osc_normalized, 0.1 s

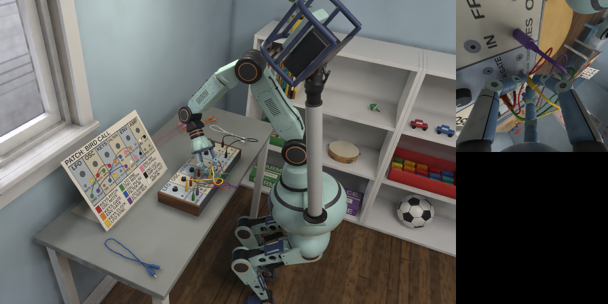R 310 66 833, -43 56 -71, -44 55 70, 12, tips 0 -19 148, 11 3 146, -12 3 147. Base. Camera 155 1247 1787, 6 -81 -58, -99 -12 7

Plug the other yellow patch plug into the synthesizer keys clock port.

[-0.003, 0.001, -0.008, 0.000, 0.000, 0.000, 1.00, 0.000, 0.000, 0.000, 0.000, 0.000, 0.000, 0.000, 0.000, 0.000, 0.000, 0.000, 0.000]
